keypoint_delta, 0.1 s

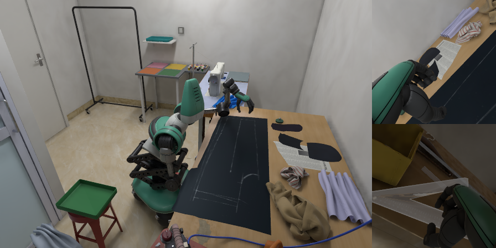R 323 1379 1050, 1 100 0, 96 0 -29, 20, tips 16 22 107, 17 70 108, 6 45 64, -10 42 57, -22 41 52. L 395 725 1395, 17 98 -12, -82 21 54, 57, tips 15 -10 124, 21 -82 126, 4 -83 125, -13 -83 121, -28 -85 109. Base. Camera 1731, -1 51 86, 100 1 0

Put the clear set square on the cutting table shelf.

R502502501515500496486500505t499502499i500495498m500500500r500499500l500500500 L500500500503499497495500502t500500500i501500500m500500500r500500500l500500500
